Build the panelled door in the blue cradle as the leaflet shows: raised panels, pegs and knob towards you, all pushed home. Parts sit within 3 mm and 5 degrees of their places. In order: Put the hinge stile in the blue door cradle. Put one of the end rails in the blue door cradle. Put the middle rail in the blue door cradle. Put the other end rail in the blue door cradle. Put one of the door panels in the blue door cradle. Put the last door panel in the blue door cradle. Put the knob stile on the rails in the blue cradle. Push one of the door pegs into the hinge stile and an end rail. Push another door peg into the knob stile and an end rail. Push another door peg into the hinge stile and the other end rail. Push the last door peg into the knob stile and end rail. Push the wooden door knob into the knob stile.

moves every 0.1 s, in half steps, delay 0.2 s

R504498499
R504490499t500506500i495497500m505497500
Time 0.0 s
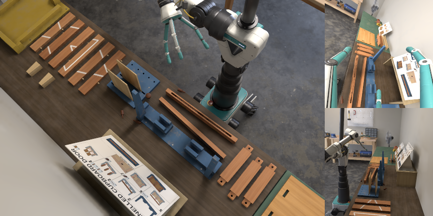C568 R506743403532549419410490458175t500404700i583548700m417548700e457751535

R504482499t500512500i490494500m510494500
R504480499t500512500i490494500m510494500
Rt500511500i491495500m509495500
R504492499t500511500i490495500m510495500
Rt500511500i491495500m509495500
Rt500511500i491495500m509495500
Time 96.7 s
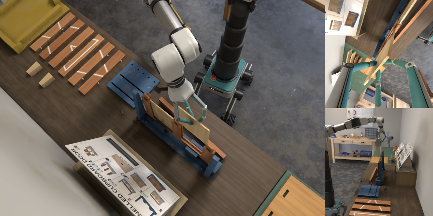C568 R511744336528591470567504574021t500488701i517509699m482508700e478682449

R503536504e497514494
R502534502
R503530504
R503520504
hold
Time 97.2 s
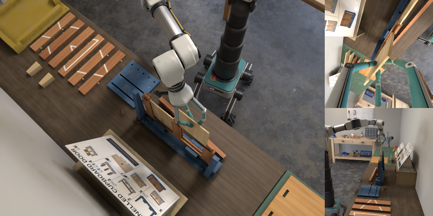C568 R512753336528591470567504574021t500488701i517509699m482508700e477686449

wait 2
R504496501
hold
R507506503
R507524505498500502500
R509548507499500504500
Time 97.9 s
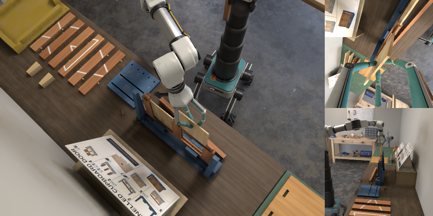C568 R511754336528591470567504574021t500488701i517509699m482508700e477687449

R509570509497500505500e488526500
R509586507497500505500e490530500
R507600505e491540497
R505608503
R502612502
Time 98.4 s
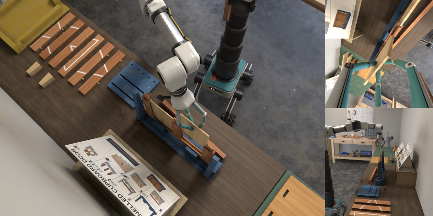C568 R512768337525591468567507574021t500488701i517509699m482508700e474692449

R505608503
R505600503e504554487
R505582503
R502564502
R502550502
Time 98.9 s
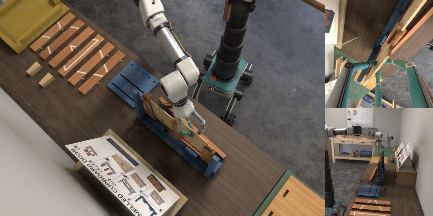C568 R512791337525592469567507574021t500488701i517509699m482508700e474703447

R502538502
R503528504
hold
hold
hold
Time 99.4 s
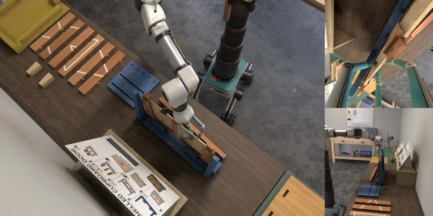C568 R512801337525591468567508574021t500488701i517509699m482507699e475708447

hold
R504502501t500505498i500501500m500501500
R504496501t500501500i500500501m501500500
R504478501t500499500i501500500m499500500
R504454501t500497500i502499500m498499500e499476504
R504428501t500498500i502500500m497500500e499460504
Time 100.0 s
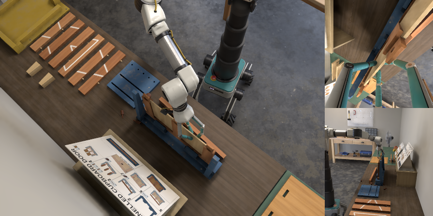C568 R512801337525591468567508574022t500488700i517510699m482509700e475708447

R503414504t500497500i503501500m497501500
R504420501t500489500i507504500m494505500
R504436501t500487499i508505500m493506500
R504462501t500491499i505504500m496505500
R502478502i501501500m500501500
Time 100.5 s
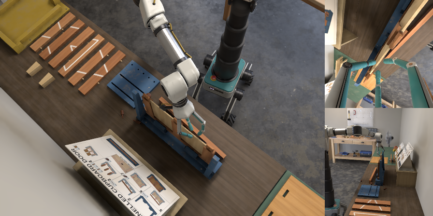C568 R513787337525591468567508574037t500478701i523512700m476512700e474700448

Ri498499500m503499500
Rt500501500
Ri498499500
hold
hold
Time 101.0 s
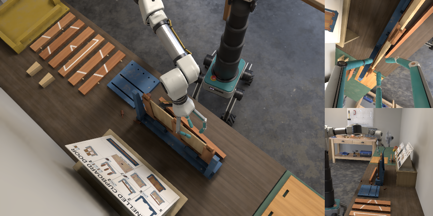C568 R512783337525591468567507574041t500473700i524514700m476513700e474699448

hold
R502500502
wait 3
R520504525500502500500t500498500i502501500m498501500
R538514549t500496500i504502500m496502500e477488522
R559524578500502498500i503502500m497502500e467480534
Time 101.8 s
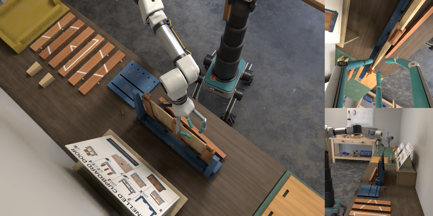C568 R513784338525591468567507574042t500472700i524514700m476513700e473699449

R570532594e465482536
R564546595501502496500e467492534
R548562586501502496500e472506527
R523584569503502495500
R503604556503502493500
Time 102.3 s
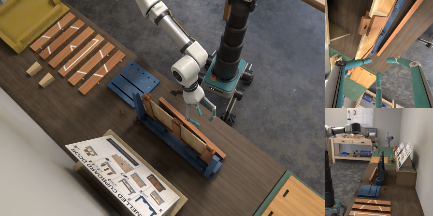C568 R525792355526591468569507572049t500469700i527515700m473515700e466695456

R481626544503504493500e474572516
R463640534501504494500
R451646524501504496500
R449644520501504496500e491588509
R454624515e499574504
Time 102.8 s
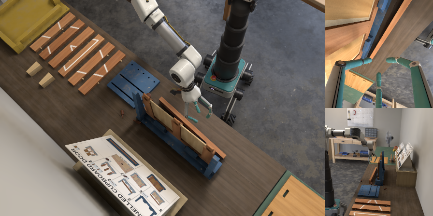C568 R520819364529591469570502571049t500469700i527516700m473515700e462710459

R463596512500502498500
R479556507500502498500
R490526504
hold
hold
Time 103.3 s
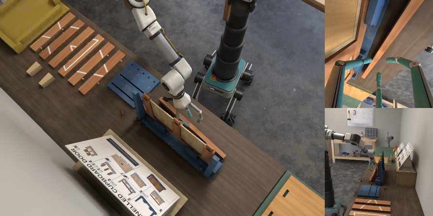C568 R513838367530590469572500570049t500469700i527516700m473515700e461721460

hold
R502516502
R502534502
R502558502498500500500
R502568500
R502570502e522548486
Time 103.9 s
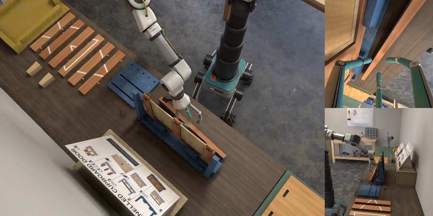C568 R513842366530590469572500570049t500469700i527516700m473515700e462725459

R502560500
R500544498
R500530498
R500514498
hold
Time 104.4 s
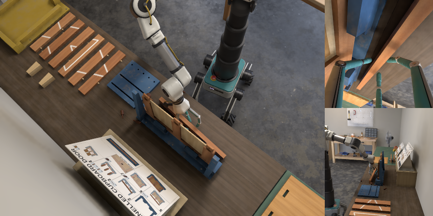C568 R512855366530590468572500570049t500469700i527516700m473515700e466733457

hold
R502498502
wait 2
Rt500510501i498499500m502499500
Rt500512500
Rt500513499
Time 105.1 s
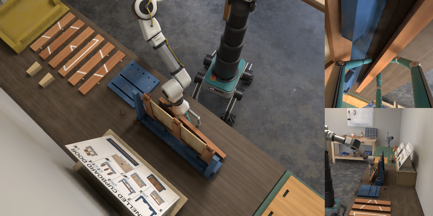C568 R512857366530590468572501570049t500469700i527516700m473515700e467734457

Rt500514498
Rt500514498
Rt500514498
Rt500516496i500496499m500497499
Ri499493499m501493499
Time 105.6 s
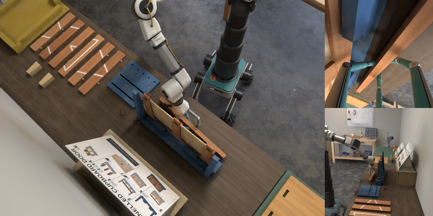C568 R512857366530590468572501569037t500486700i525517700m475517700e467734457

Ri499488498m501489498
Ri499484497m502485498
Ri498482497m502482498
hold
hold
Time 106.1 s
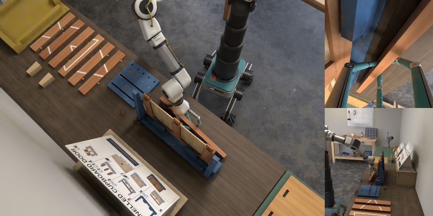C568 R512857366530590468572500569036t500486701i525516699m474515699e467734457

hold
R502486502
R502470502
R504446501
R507424505
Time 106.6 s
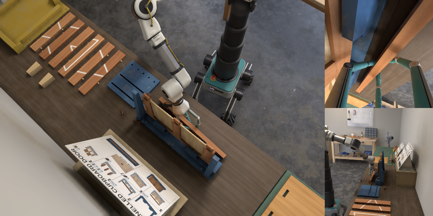C568 R512856366530590468572500569036t500484702i525514699m475513700e466734457

R514402512e474436512
R517388520
R522376525498498502500
R522370527
R517366520
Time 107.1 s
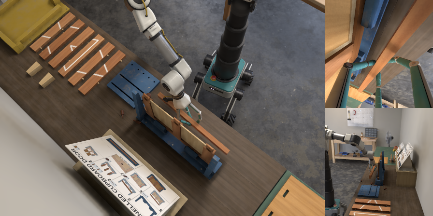C568 R514836368530590468572501569036t500483702i526513699m475513700e460720462

R507364507498498500500e480418527
R493364495498498502500e487420522
R481360481498496502500e493422519
R465356469e497434517
R455354457498496502500e500440514
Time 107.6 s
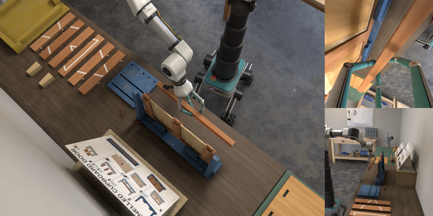C568 R514810369529590466571503570036t500484702i526513699m475513700e456706467

R449356449e505450507
R447364448498498502500e510458498
R449380449498498502500e511470494
R454402455499498504500e513480490
R466446465e512494486
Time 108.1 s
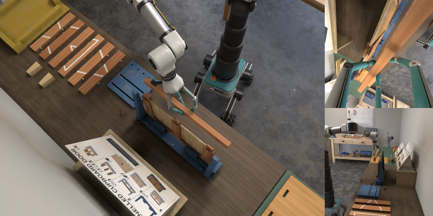C568 R503781359528590466570505572036t500483702i526513699m475513700e456693469

R478488477498500502500
R490508489
R497506496
hold
hold
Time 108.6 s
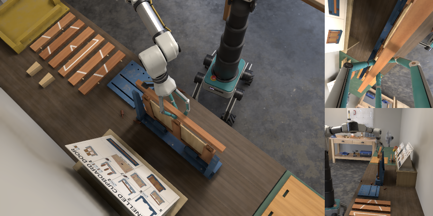C568 R497774353527590466569506572036t500483702i526513699m475513700e458691467

R498506498496500501500
R493514493494502501500
R493520493
R495516497
R500514500
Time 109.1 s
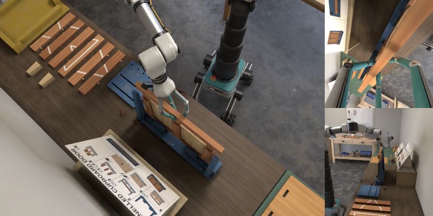C568 R495776352527589463569508571036t500483702i526513699m475513700e458693467

R502514502
R504514501
R504514501
R504514501
R502516502e500510498
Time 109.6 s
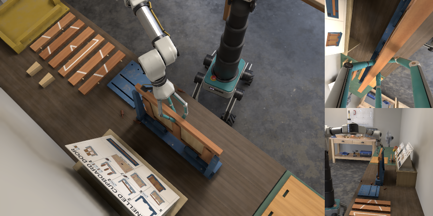C568 R495780351527589463570509571036t500483702i526513699m475513700e457695467

R503520504e500510498
R502522502e501510496
R504520501
R504518501
R502514502
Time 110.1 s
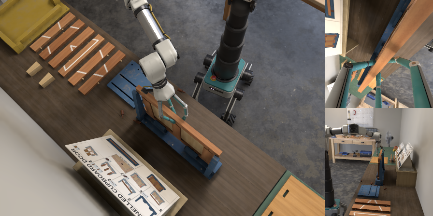C568 R495785351527589463570509571036t500484702i526513699m475513700e458696466

R502512502
hold
hold
Rt500514496i500501501m500501500
R504492501t500505499i500501500
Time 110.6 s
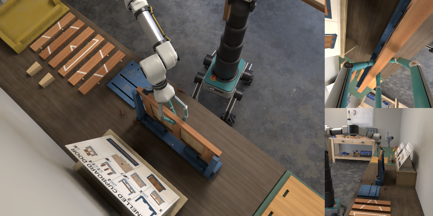C568 R495787351527589463570509571036t500484702i525513699m475513700e458698466

R504462501t500499500i501499500m500499500
R504432501t500496500i502497499m499497500
R504416501t500497500i502498500m498498500e500468510
R505424503t500498500i502500500m497501500e501468508
R503452504t500494500i505502500m495503500e502480502
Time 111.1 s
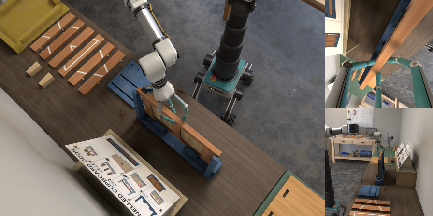C568 R495780351527589463570509571040t500482702i527515699m474514700e457696466

Rt500487499i508505500m493505500
Rt500488498i505504500m496504500
Rt500493498i501502500m499502499
Rt500499499i498500500m502499500
Ri497499500m503498500
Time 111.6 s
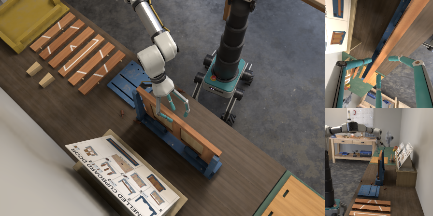C568 R495773352527589463570509571060t500468700i534519699m467519700e458691467

Ri496498500m504498500
Ri496498500m504498500
Rt500510501i488493500m511494500
hold
Rt500511500
Rt500513499
